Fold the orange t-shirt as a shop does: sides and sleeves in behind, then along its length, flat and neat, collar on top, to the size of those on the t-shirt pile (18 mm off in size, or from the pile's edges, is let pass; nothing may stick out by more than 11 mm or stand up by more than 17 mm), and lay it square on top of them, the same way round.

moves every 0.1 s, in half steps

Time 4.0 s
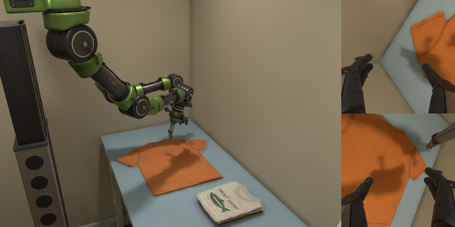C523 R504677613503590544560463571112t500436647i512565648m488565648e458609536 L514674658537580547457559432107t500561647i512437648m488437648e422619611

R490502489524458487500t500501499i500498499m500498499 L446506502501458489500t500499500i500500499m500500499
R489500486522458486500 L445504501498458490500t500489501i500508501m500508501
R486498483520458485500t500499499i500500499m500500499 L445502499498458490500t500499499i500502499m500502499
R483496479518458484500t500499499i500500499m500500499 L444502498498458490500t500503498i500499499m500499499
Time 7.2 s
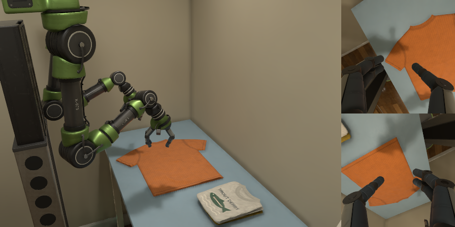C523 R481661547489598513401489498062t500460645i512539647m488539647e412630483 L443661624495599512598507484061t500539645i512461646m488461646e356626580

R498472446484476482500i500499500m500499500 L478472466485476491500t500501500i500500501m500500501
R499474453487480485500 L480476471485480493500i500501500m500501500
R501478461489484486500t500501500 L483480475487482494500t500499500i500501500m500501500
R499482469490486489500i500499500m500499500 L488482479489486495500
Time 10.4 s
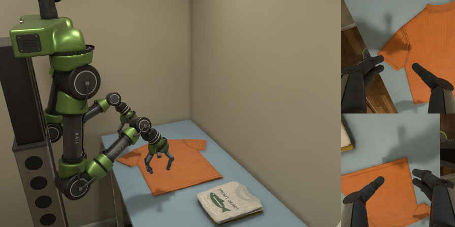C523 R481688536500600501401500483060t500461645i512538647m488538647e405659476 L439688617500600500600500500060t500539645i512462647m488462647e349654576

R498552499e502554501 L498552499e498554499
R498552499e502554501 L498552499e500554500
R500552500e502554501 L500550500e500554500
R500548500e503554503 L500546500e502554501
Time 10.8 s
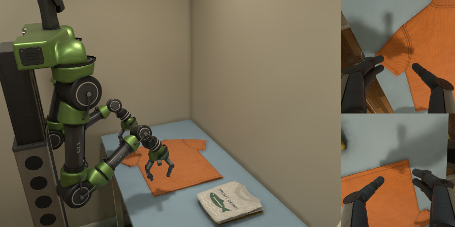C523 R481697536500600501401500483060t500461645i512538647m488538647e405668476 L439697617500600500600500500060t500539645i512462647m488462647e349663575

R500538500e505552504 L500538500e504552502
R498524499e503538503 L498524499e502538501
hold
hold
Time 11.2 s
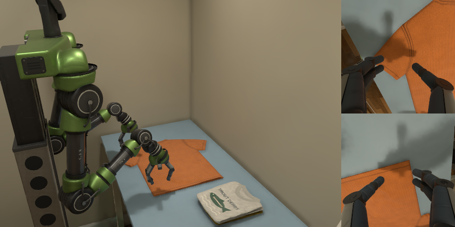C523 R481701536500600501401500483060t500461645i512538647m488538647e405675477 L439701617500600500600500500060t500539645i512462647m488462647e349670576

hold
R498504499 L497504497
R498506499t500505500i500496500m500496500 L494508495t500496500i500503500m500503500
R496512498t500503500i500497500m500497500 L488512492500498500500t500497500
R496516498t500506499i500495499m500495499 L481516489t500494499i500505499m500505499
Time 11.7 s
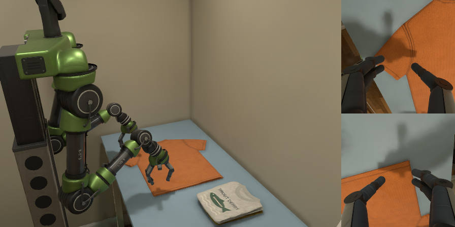C523 R481702536500600501401500483055t500464646i512536647m488536647e405675476 L438702616500600500600500500056t500537645i512463647m488463647e348669575

R495522497498498499500t500515497i500488498m500488498 L475522486t500498500i500503500m500503500
R492524498t500505500i500495500m500495500 L472524485499498497500t500494500i500505500m500505500
R492526498i500499500m500499500 L472528485t500486498i500511499m500511499
R494526499t500504500i500496500m500496500 L474528486500496500500t500499500i500501500m500501500
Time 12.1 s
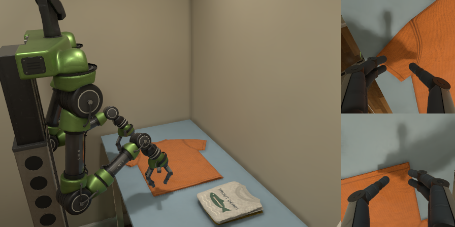C523 R480706536500600500402500482041t500472645i512530646m488530646e404674475 L434706614500600500600500501043t500530645i512469646m488469646e342666572

R496528498t500500501i500498501m500498501 L477528487t500494499i500505499m500505499
R496528498t500504499i500496500m500496500 L477528487t500504502i500499501m500499501
R495528497499500502500t500499501 L481528489500498500500t500502501
R495526497t500504499i500497499m500497499 L483528490t500502501
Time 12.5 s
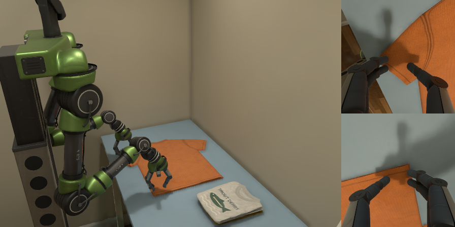C523 R479711536500600500402500482035t500474645i512526646m488526646e403674473 L430711612500600500600500503040t500528645i512471646m488471646e337663569

R496524500t500500501i500499500m500499500 L488524492i500501500m500501500
R497522501t500503499i500498500m500498500 L490522493i500501500m500501500
R498518499t500498501i500500501m500500501 L495518497
R500512500 L498512499
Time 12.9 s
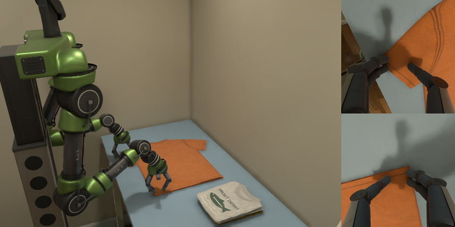C523 R479714536499600499402499482032t500476645i512525646m488525646e402674473 L428715610500600500600500503040t500529645i512472647m488472647e335661568

hold
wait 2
L498500499
R500502500 L498502499
L498504499
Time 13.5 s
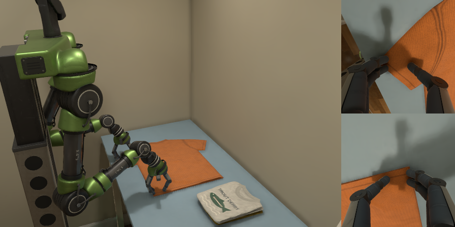C523 R479715536500600499402499482035t500474646i512525647m488525647e402674472 L428715610500600500600500503040t500529645i512472647m488472647e335661568

R500504500
hold
R498502499 L500502500
R498502499 L500504500
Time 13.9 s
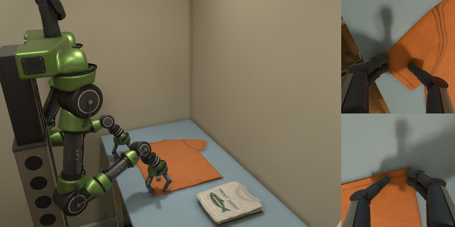C523 R479716536500600499402499482035t500474646i512525647m488525647e402674472 L428716610500600500600500503040t500529645i512472647m488472647e335661568

hold
R500504500
L500504500
Rt500501500
R500504500
Lt500501500
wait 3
L500504500
hold
hold
Rt500500499
Lm500499500
Ri500499499
Rt500502500i500498499m500498499 Lt500498500i500502500m500502500
Rt500504499i500496499m500496499 Lt500496499i500504499m500503499
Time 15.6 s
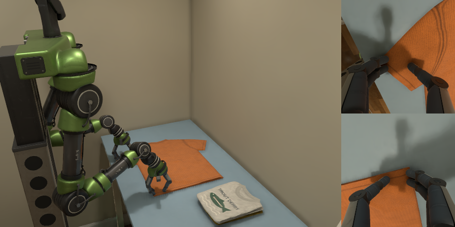C523 R479716536500600499402500482034t500474645i512525646m488525647e402674472 L428716610500600500600500503040t500529645i512472647m488472646e335661568

R502504501t500511497i500491498m500491498 L503504499t500489497i500509498m500508498
R504504500t500519494i500485496m500485496 L504504500t500481494i500515496m500515496
Rt500524490i500481493m500480493 L506504501t500475490i500519494m500520494
R506502501t500518493i500485495 L506502501t500480492i500516495m500517495
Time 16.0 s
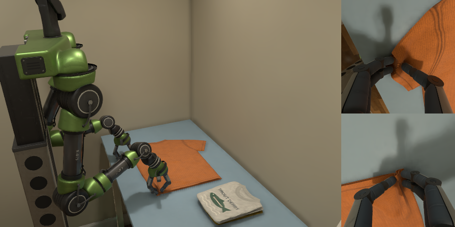C523 R479717536499600499402499482002t500491639i512511642m488511643e402674473 L429717610500600500600500503009t500511640i512486643m488485643e335662569

Rt500507498i500492498m500492498 L506502501t500491497i500510498m500510498
R506502501t500500502i500498501m500497501 L506502501t500500503i500503501m500503501
R504504500t500497503i500500502m500500502 L506502501t500503504i500500502m500500502
R504504500t500497503i500501502 L506504501t500504504i500498502m500498502
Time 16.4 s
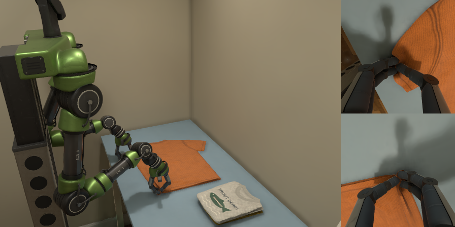C523 R480717536500600499402499482000t500494640i512508643m488508643e402674473 L430717611500600500600500503000t500505639i512492643m488492643e336662570

R504504500t500496503 L506506501t500508505i500496503m500495503
R504504500i500501501m500501501 L506506501t500510504i500493503m500493503
R506506501 L507506499t500507504i500495503m500495503
R505506503t500503499i500497500m500497500 Lt500503502i500497502m500497502
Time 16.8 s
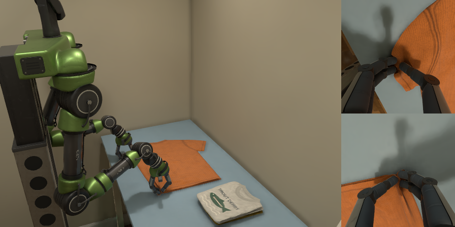C523 R481717536500600500402500482000t500491642i512509644m488509644e403674474 L431717611500600500600500503006t500512643i512489645m488488645e337663571

R505506503t500504498i500496499m500496499 L504506500t500497500i500502500m500501500
R505504503t500510495i500491497m500491497 L504506500t500490496i500508498m500507498
R506504501t500512494i500490496m500490496 L506506501t500484492i500513495m500513495
Rt500517491i500486494m500486494 L506504501t500481489i500516493m500516493
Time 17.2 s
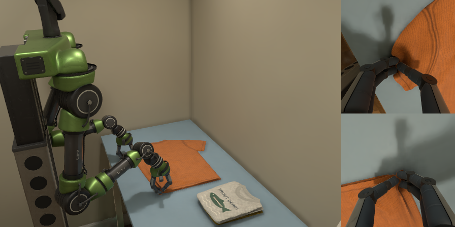C523 R482717536500600499402499482000t500494641i512506643m488506643e403674475 L432717611500600500600500503000t500505641i512493644m488492644e337663572

R504504500m500486494 L506504501t500483491i500514494m500515494
Rt500517491i500486494 Lt500483490i500515493
Rm500485494 L503504499
Rm500485493 Lt500482490m500515493
Rt500517490i500486493
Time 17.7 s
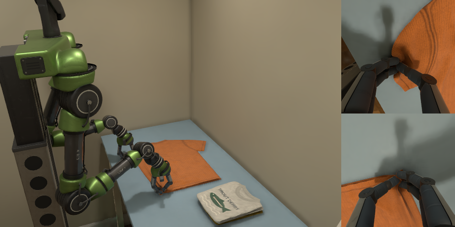C523 R482717536500600499402500482000t500494641i512505643m488506644e403674475 L432717611500600500600500503000t500504641i512494644m488493644e338664572

L500506500
Li500515493
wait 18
R500504500 L503502499
R502502501 L504498500499500502500
R502498501498500504500 L505490503498500504500
R504494502 L507480503497500505500
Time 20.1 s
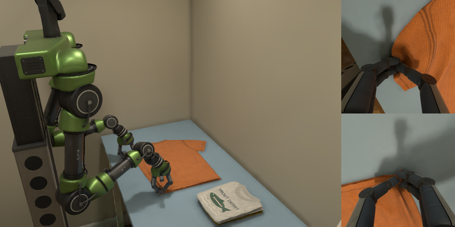C523 R482717536499600499402499482000t500494641i512505643m488506644e404674475 L433716611499600500600501503000t500504641i512494644m488493644e338665573

R504490502499500506500 L509474504497500505500m500516493
R504488502499500506500 L511472505497502505500
R504488502499500506500i500486493 L511472505497502505500
R504488502497500505500 L511474505497502505500t500482489
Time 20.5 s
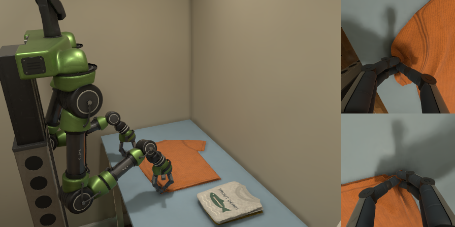C523 R483715537496600499402495482000t500494641i512505643m488506644e405675477 L435712612496600498600504503000t500504642i512494644m488493644e342667575

R504490502 L509478504i500516492
R502492501 L506484501498500504500
R500496500499500502500 L504490502
hold
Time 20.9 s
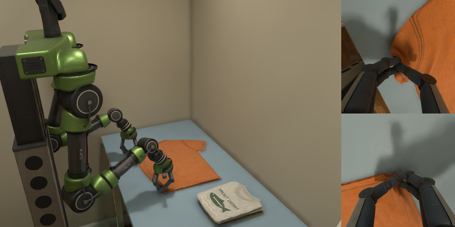C523 R484714537494600498402494482000t500494641i512505643m488506644e407675479 L436709612494600497600506502000t500505642i512494644m488493644e345669577

hold
hold
L500498500
R500498500 L503496499
L504490500499500502500
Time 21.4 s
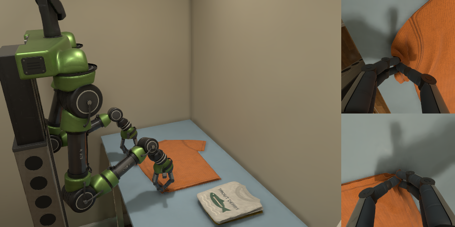C523 R484714537493600498402493482000t500494641i512505643m488506644e407675479 L436708612494600497600506502000t500505642i512494644m488493644e346669577

R503496499499502502500 L508486502
R504496500498502504500 L513482506498500504500
R504496500 L516478508
R505494503498500504500 L521474507498502504500
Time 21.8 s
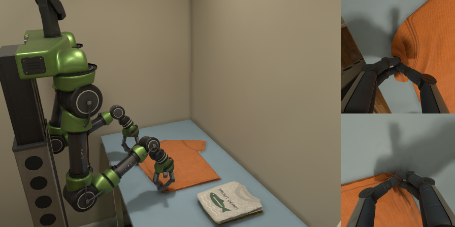C523 R484713537492600497402491483000t500494641i512505643m488506644e408676480 L439705613492600496600508502000t500505642i512494644m488493644e350671579

R505494503499500506500 L524470509499502506500
R508492502498500508500 L528468511498502508500
R508492502497500507500 L530468512498500508500
R510494502497500507500 L533468511497500507500
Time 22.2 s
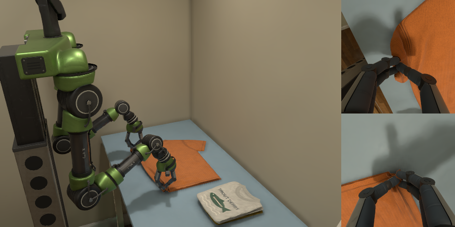C523 R486712537488599496402487483000t500494641i512505643m488506644e411676483 L443700615488599496599512502000t500505642i512494644m488493644e358674583

R509494504497500507500 L534470511497500507500
R511494505497500507500 L536472512497500507500
R512494503497500507500 L537474515497500507500
R512494503497500507500 L537476515497500507500
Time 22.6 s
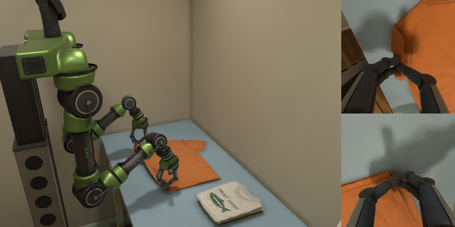C523 R488711538483598494403483483000t500494641i512505643m488506644e415677486 L450696617483598494599517501000t500505642i512494644m488493644e370676589

R512494503498500508500 L539476516497500507500
R512494503498500508500 L540478514498500508500
R513494506498500508500 L540480514498500508500
R513496506497500507500 L540484514498500508500
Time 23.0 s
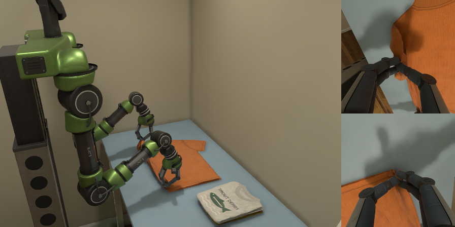C523 R490710539479597493404478484000t500494641i512505643m488506644e419677489 L457692620479597493598522501000t500504642i512494644m488493644e381677594

R514498504497500507500 L540490514497500507500
R512498503496500509500 L540498514496500509500
R512500503496500509500 L540506514496500509500
R512500503496500509500 L539516516497500507500
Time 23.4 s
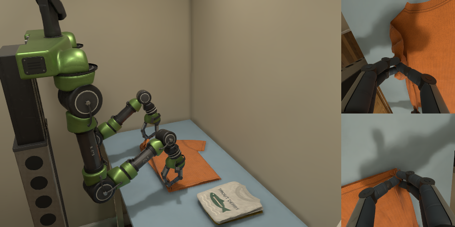C523 R492710540474596490405472484000t500494641i512505643m488506644e423677493 L464692622473596490596527500000t500504642i512494644m488493644e391676598

R512502503497500507500 L539524516497500507500
R512502503498500508500 L539532516497500507500
R512504503498500508500 L540534514498500508500
R512504503497500507500 L538536513498500508500
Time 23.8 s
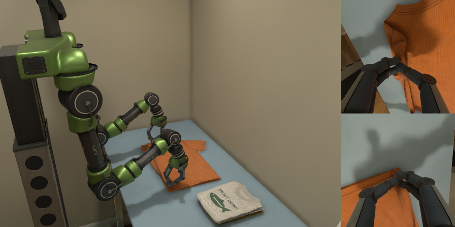C523 R494711540469594489407467484000t500494641i512505643m488506644e427676495 L470698625469594489595532500000t500505642i512495644m488494644e398675601

R510504502497500507500 L536536512497500505500
R510504502497500507500 L534532513497500505500
R510504502 L532530512497500505500
R508504502497500505500 L532528512497500505500
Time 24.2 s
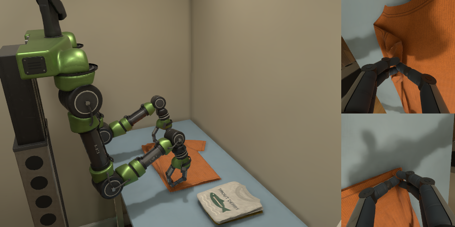C523 R496712541465593487408463485000t500494641i512505643m488506644e430676498 L476703627465593487593536499000t500504641i512495644m488494644e403674603

R507504503497500505500 L529528509497500505500
R507504503497500505500 L529526509498500504500
R505504503499500506500 L524524509498500504500
R504502500 L523522508
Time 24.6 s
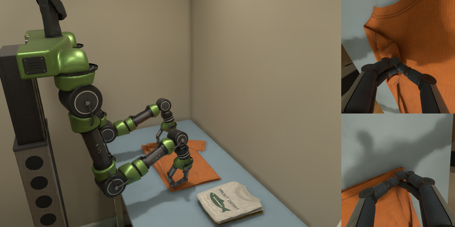C523 R497713541462592486409460486000t500494641i512505643m488506644e433675499 L481707628462591486592538499000t500504641i512495644m488494644e408672605

R504502500 L517518506499500502500
R504502500499500502500 L514514504501500503500
L509510504
L507508503
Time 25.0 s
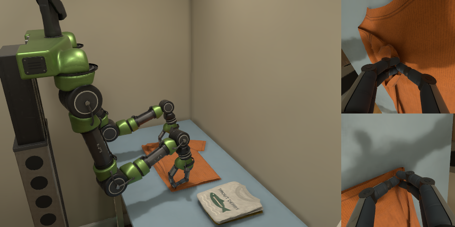C523 R498713542461591486410459486000t500494641i512505643m488506644e434675500 L484711630460591486592540499000t500504641i512495644m488494644e411671606

R500500500 L504504502500500500500
L502502501
hold
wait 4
L496496498
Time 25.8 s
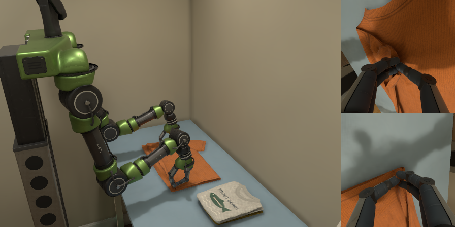C523 R498713542461591486410459486000t500494641i512505643m488506644e434675500 L485711630460591486592540499000t500504641i512495644m488494644e412671606

hold
hold
hold
R498500499499500502500 L501500498
L504500500
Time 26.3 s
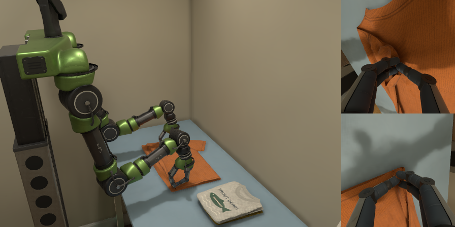C523 R498713542460591486410459486000t500494641i512505643m488506644e435675500 L484711630460591486592540499000t500504641i512495644m488494644e412671606

L512500503
R501500498 L516502508
L522502510
R501500498 L522504510498502499500
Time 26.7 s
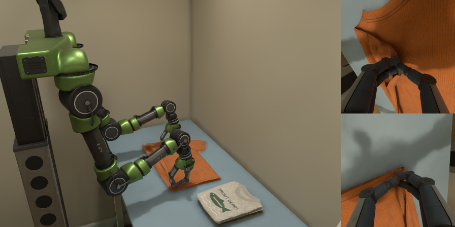C523 R499713542460590486410458486000t500494641i512505643m488506644e435675500 L487712631460591486592540499000t500504641i512495644m488494644e414670607

R501502498 L525502512
L526502510
R501502498 L526504510
R503500499 L526502510
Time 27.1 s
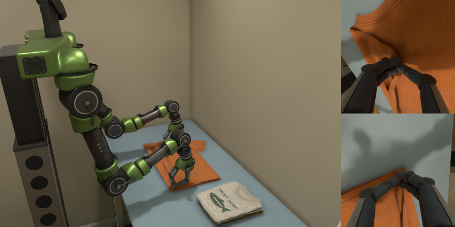C523 R499714542460590486410458486000t500494641i512505643m488506644e435675500 L492712633460591485592540498000t500504641i512495644m488494644e418667609

L524504511
R501500498 L522502510
L516502508
R498500499 L511500505
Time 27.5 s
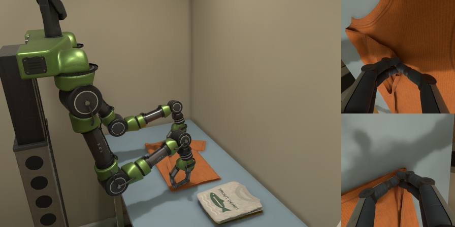C523 R499714542460590486410458486000t500494641i512505643m488506644e435675501 L495713634460591485592540498000t500504641i512495644m488494644e422665610

hold
hold
hold
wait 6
R500500500498500499500 L499500497500502500500i500515493
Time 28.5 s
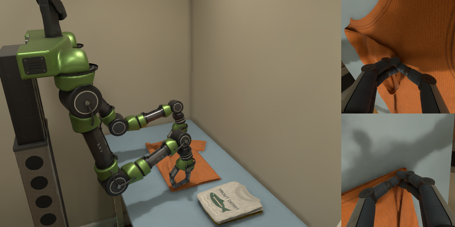C523 R499714542460590486410458486000t500494641i512505643m488506644e435675501 L496713635460591485592540498000t500504641i512495644m488494644e423665611

Rt500511494i500492496m500491496 L499502497t500488494i500509496m500510496
Rt500498501i500503501m500502501 L499504497t500502500i500497500m500498500
Rt500489504i500511503m500510503 Lt500512503i500489502m500490502
Rt500487504i500513503m500512503 Lt500514504i500488502m500489502
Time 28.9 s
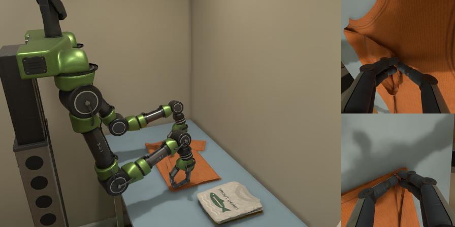C523 R499714542460590485410458486004t500489643i512510645m488510645e436675501 L497714635460591486592540497004t500510643i512490645m488489645e423665611

Rt500488504i500511503 Lt500513504m500491502
Rt500495501i500505501 Lt500506502m500496501
Rt500496500i500504500m500504500 Lt500504501i500496501m500496501
R501498498t500497500 Lt500503500
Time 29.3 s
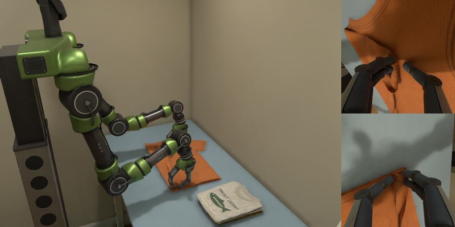C523 R499714542460590485410458486021t500481645i512518647m488518647e436675501 L497714635460591486592540497020t500519646i512482647m488482647e423665611

Rt500496500i500504500m500504500 Lt500504500i500496500m500496500
R503498499t500495500i500504500m500504500 L500498500t500504500i500496500m500496500
R504498502t500494500i500504500m500504500 Lt500503500
R505496503t500493500i500504500m500504500 L502496501t500506500i500495500m500495500
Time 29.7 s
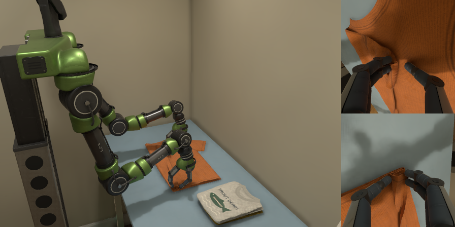C523 R500714542460590485410458486029t500476645i512523647m488523647e436675501 L497714635460591486592540497028t500523646i512478647m488478647e423665611

R505494503t500494501 L502494501t500507500
Rt500495501 L502494501
R503496499 L502494501t500505500i500498500m500498500
R503496499 L502494501
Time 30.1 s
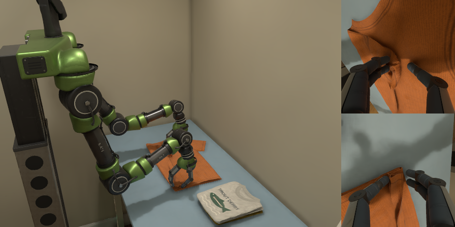C523 R501713542460590485410458486036t500472646i512525647m488525647e437674502 L497713635460591486592540497038t500529646i512474647m488474647e423665611

R502494501501500498500 L504490500t500503500i500498500m500498500
R505490503 L504486500499502497500t500500499i500499500
R507484503502502496500t500501500 L506482501t500499500i500499500
R512480503501502494500t500503500 L507480503501502494500t500498500
